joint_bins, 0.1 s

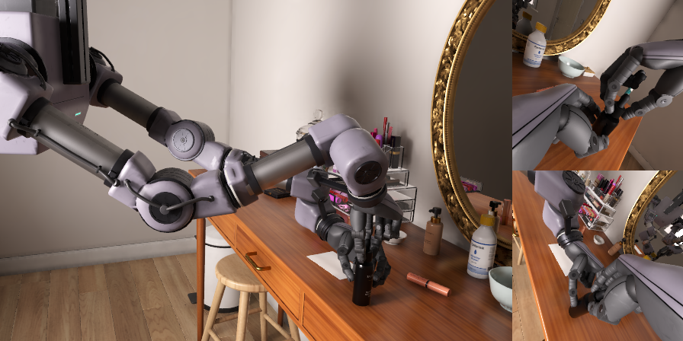R joints 51 0 67 28 -93 -45, 678 -182 102, 0 0 -100, 59 80 0, 15, tips 14 32 124, 22 62 125, 5 63 124, -11 40 61, -27 37 56. L joints 57 -20 23 59 -41 -6, 682 -175 50, -15 -90 -41, -99 16 0, 28, tips 15 -25 124, 22 -68 125, 5 -67 126, -12 -43 56, -28 -40 51. Torso joints 498. Base. Camera 444 -980 447, 3 97 -24, 100 -3 4

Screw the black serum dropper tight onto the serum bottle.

121 121 137 103 136 158 0 128 128 128 128 128 128 128 128 128 128 128 127 128 128 128 129 128 126 129 129 127 34 128 129 129 128 128 128 128 128 128 128 128 128 128 128 128 128 128 128 128
